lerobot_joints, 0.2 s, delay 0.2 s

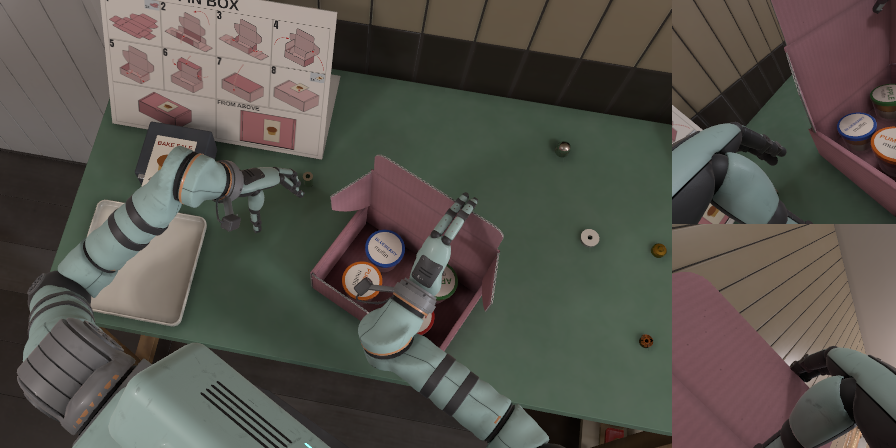R joints 53 27 -73 107 -20 -106 124, 522 -16 277, 94 0 -34, 34 0 94, 81, tips 13 -11 103, 18 91 103, 3 89 105. L joints 10 38 2 123 -157 97 173, 420 247 171, -6 -34 -94, -98 18 0, 80, tips 13 7 104, 18 -85 106, 3 -86 105. Torso joints 298. Base. Camera 69 -109 1347, 30 21 -93, 57 -82 0
{"right_j1.pos": 53.2, "right_j2.pos": 26.9, "right_j3.pos": -73.5, "right_j4.pos": 106.9, "right_j5.pos": -20.5, "right_j6.pos": -105.5, "right_j7.pos": 124.4, "right_grip.pos": 100, "right_thumb_x.pos": 13.1, "right_thumb_y.pos": -10.9, "right_thumb_z.pos": 102.9, "right_index_x.pos": 17.7, "right_index_y.pos": 90.9, "right_index_z.pos": 103.2, "right_middle_x.pos": 3.3, "right_middle_y.pos": 89.4, "right_middle_z.pos": 105.3, "left_j1.pos": 10.0, "left_j2.pos": 37.6, "left_j3.pos": 1.6, "left_j4.pos": 123.1, "left_j5.pos": -157.3, "left_j6.pos": 96.7, "left_j7.pos": 172.9, "left_grip.pos": 99, "left_thumb_x.pos": 12.6, "left_thumb_y.pos": 7.0, "left_thumb_z.pos": 104.2, "left_index_x.pos": 17.9, "left_index_y.pos": -85.1, "left_index_z.pos": 105.6, "left_middle_x.pos": 3.3, "left_middle_y.pos": -85.5, "left_middle_z.pos": 105.4, "t1.pos": 297.7, "forward.pos": 0.0, "left.pos": 0.0, "turn_left.pos": 0.0}

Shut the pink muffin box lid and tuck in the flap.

{"right_j1.pos": 49.5, "right_j2.pos": 26.4, "right_j3.pos": -75.6, "right_j4.pos": 110.8, "right_j5.pos": -21.6, "right_j6.pos": -109.9, "right_j7.pos": 124.4, "right_grip.pos": 100, "right_thumb_x.pos": 13.0, "right_thumb_y.pos": -11.4, "right_thumb_z.pos": 102.4, "right_index_x.pos": 17.7, "right_index_y.pos": 87.7, "right_index_z.pos": 104.2, "right_middle_x.pos": 3.3, "right_middle_y.pos": 89.5, "right_middle_z.pos": 105.3, "left_j1.pos": 10.2, "left_j2.pos": 37.7, "left_j3.pos": 1.5, "left_j4.pos": 123.0, "left_j5.pos": -157.3, "left_j6.pos": 96.8, "left_j7.pos": 172.9, "left_grip.pos": 99, "left_thumb_x.pos": 12.6, "left_thumb_y.pos": 7.3, "left_thumb_z.pos": 104.8, "left_index_x.pos": 18.0, "left_index_y.pos": -85.9, "left_index_z.pos": 105.6, "left_middle_x.pos": 3.3, "left_middle_y.pos": -85.1, "left_middle_z.pos": 105.2, "t1.pos": 296.8, "forward.pos": 0.1, "left.pos": 0.2, "turn_left.pos": 0.0}
